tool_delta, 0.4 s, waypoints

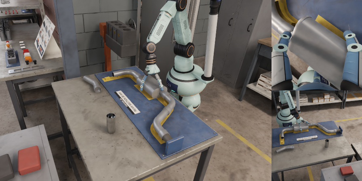R 148 707 1181, 19 93 -33, -47 38 80, 142, tips 0 -82 147, 74 41 146, -71 41 147. Base. Camera 748, 2 53 85, 100 -4 0

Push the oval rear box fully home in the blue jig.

R499500508500500500495t500502500i495500502m500500500 B500500500
